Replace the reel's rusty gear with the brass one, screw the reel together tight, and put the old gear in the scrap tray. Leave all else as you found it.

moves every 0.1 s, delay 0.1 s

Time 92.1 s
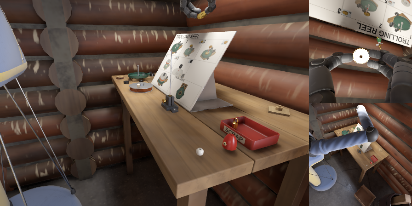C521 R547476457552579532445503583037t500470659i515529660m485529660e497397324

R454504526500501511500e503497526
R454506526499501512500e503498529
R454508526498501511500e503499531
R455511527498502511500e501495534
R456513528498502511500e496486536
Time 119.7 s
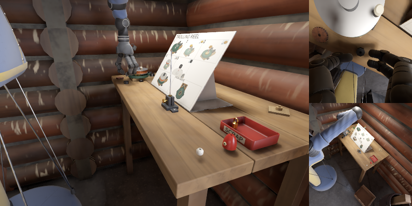C521 R459550490501600500570499429038t500469659i515529660m485529660e489403404

hold
hold
R499509501
R500519501
R500520501
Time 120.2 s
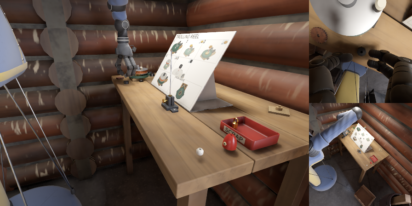C521 R458552490500600500569500428038t500469659i515529660m485529660e489404405

R499515501500499500500
R498507500
R498501500500500500500
R499499500
hold
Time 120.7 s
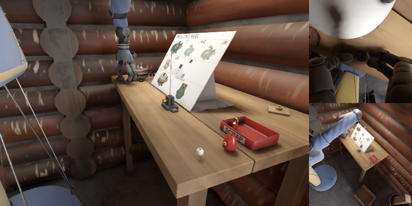C521 R459559490500600500570500428038t500469659i515529660m485529660e490409407

hold
hold
Rt500508500i500492500m500492500
Rt500512500i500488500m500488500
Rt500511500i500488500m500488500
Rt500508500i500495500m500495500
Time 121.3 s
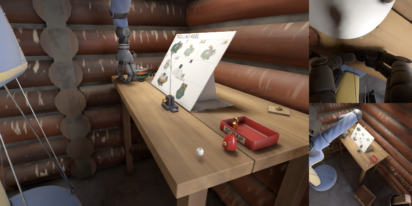C521 R459559490500600500570500428020t500478659i515520660m485520661e490409407

Rt500495499i500500499m500499499
Rt500502496i500494496m500494496
Rt500509493i500489494m500488494
Rt500517491i500484493m500484493
R499495500
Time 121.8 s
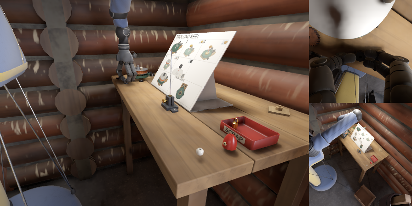C521 R459559490500600500570500428019t500477658i515518659m485518660e490410407

R499489500t500518490m500484492
R499482501500498500500i500484492
R499477501500494500500
R500472502500490500500
R502469504500486500500e490475497
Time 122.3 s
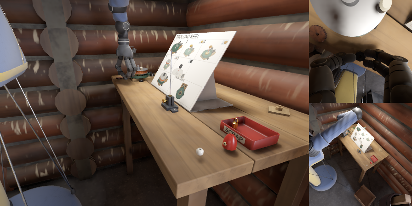C521 R459551490500600500574500433018t500477659i515518660m485517660e489405405

R504468508499484500500
R506468511499483500500
R508471514500483500500
R511474516500483500500
R514479520500483500500
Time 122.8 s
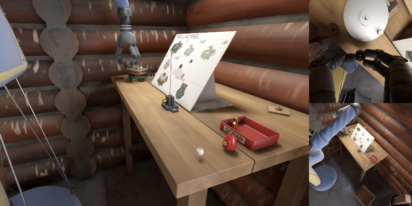C521 R462535495500600500591500458018t500477659i515518660m485517660e483391404

R515485522500483500500
R516493523500483500500
R516501523500484500500
R514505521500485499500
R510506517500488499500
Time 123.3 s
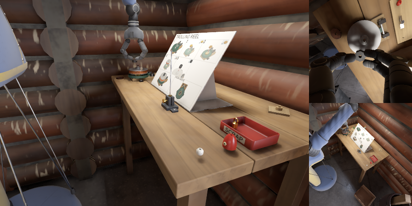C521 R471531507499600499599501488018t500477659i515518660m485517660e478387411

R506504511501492500500
R502501504
hold
R499498500500500499500
R499499500
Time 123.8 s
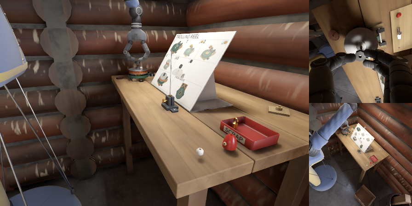C521 R474532511500600500600500498018t500477659i515518660m485517660e476389415

hold
hold
R499500506501500501500
R500502511502500501500
R500504510502500501500
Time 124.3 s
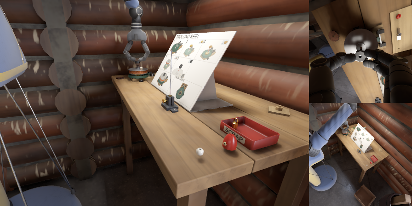C521 R475533513499600501600501498018t500477659i515518660m485517660e476390416

R499505507
R499505504
R499505501
R499506500
R499505500
